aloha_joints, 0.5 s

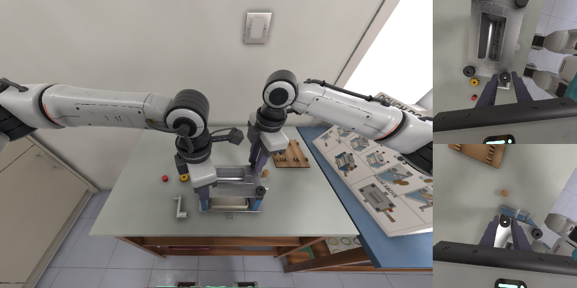R joints 80 34 -76 105 84 -100 146, 439 -130 132, 0 0 -100, -98 -22 0, 32. L joints 95 23 -92 116 -86 87 -157, 347 40 135, 0 -1 -100, -94 -33 0, 37. Torso joints 355. Base. Head 0 46. Camera 151 0 525, 70 0 -72, 0 -100 0
[1.656, 0.401, -1.609, 2.030, -1.507, 1.517, -2.748, 0.29, 1.401, 0.598, -1.324, 1.832, 1.470, -1.750, 2.555, 0.25, 0.355, 0.000, 0.000, 0.000, -0.001, 0.800]

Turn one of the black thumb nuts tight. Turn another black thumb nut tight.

[1.659, 0.400, -1.615, 2.030, -1.503, 1.513, -2.424, 0.29, 1.423, 0.603, -1.349, 1.835, 1.487, -1.733, 2.236, 0.29, 0.356, 0.000, 0.000, 0.000, -0.003, 0.800]
